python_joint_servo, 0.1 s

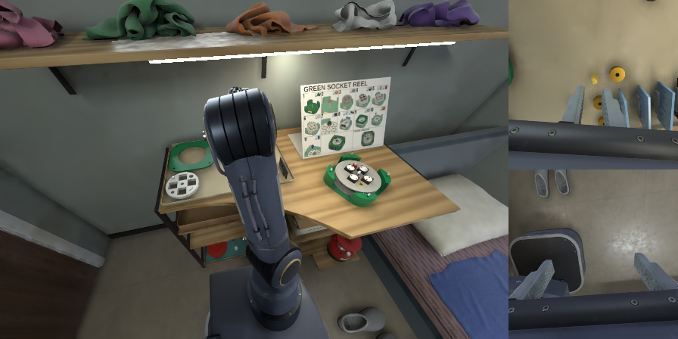R joints -12 -5 -24 109 -23 72 -5, 328 -348 842, 0 0 -100, 0 -100 0, 110. L joints 26 -9 -57 93 -11 72 -8, 48 588 849, 0 0 -100, 96 -27 0, 23. Torso joints 296. Base. Head 78 47. Camera -14 78 1309, 14 67 -73, 98 -20 0
right.servo_j([-0.217, -0.084, -0.419, 1.911, -0.396, 1.260, -0.088])
right.gripper.move(0.110)
left.servo_j([0.456, -0.166, -0.994, 1.625, -0.185, 1.260, -0.139])
left.gripper.move(0.023)
torso.move(0.296)
base.move(0.000, 0.000, 0.000)
head.move(1.370, 0.821)

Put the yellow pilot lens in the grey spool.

left.servo_j([0.454, -0.159, -0.997, 1.623, -0.179, 1.258, -0.141])
head.move(1.369, 0.821)
